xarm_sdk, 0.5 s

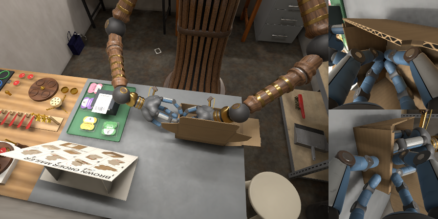R 648 -89 69, 4 90 -44, 72 28 64, 41, tips 0 -26 177, 35 3 179, 3 34 179, -26 6 176. L 647 -52 28, -1 -80 -60, -70 44 -57, 9, tips 0 16 179, 11 1 177, -2 -12 177, -16 0 179. Base. Camera 1058 -45 862, -49 -12 -86, -18 98 -4
right.set_servo_cartesian([648.1, -88.9, 69.3, 124.8, -39.1, 153.8])
right.set_gripper_position(177)
right.move_thumb(0.0, -26.1, 176.8)
right.move_index(34.6, 2.9, 179.3)
right.move_middle(3.3, 34.2, 179.1)
right.move_ring(-26.4, 5.9, 175.7)
left.set_servo_cartesian([647.0, -52.5, 27.5, -136.9, -34.2, -150.0])
left.set_gripper_position(38)
left.move_thumb(0.0, 16.0, 178.7)
left.move_index(11.4, 0.7, 176.7)
left.move_middle(-2.1, -12.3, 176.8)
left.move_ring(-16.0, 0.1, 179.2)
base.move(0.0, 0.0, 0.0)

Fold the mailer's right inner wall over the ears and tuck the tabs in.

right.set_servo_cartesian([644.3, -80.1, 54.6, 124.6, -39.6, 154.7])
right.set_gripper_position(189)
right.move_thumb(0.0, -33.6, 180.3)
right.move_index(29.8, -2.2, 178.5)
right.move_middle(-2.7, 29.7, 178.5)
right.move_ring(-31.8, -0.5, 179.8)
left.set_servo_cartesian([644.2, -42.1, 22.2, -139.6, -33.0, -149.1])
left.set_gripper_position(134)
left.move_index(34.0, -6.5, 185.8)
left.move_middle(7.4, -34.1, 185.8)
left.move_ring(-16.5, 0.3, 178.5)
